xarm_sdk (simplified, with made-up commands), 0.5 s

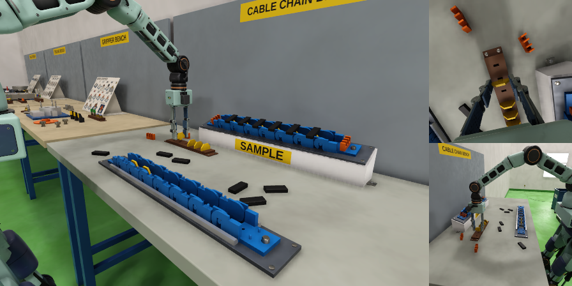R 652 141 49, 1 0 -100, 100 -1 1, 45. Base. Camera 39 -666 282, 69 68 -26, 70 -71 2
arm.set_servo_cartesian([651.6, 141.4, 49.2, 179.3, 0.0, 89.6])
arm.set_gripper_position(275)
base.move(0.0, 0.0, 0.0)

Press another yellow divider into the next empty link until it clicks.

arm.set_servo_cartesian([582.8, 72.1, 87.6, 179.9, -0.1, 69.5])
arm.set_gripper_position(216)
base.move(0.1, -0.1, 0.0)
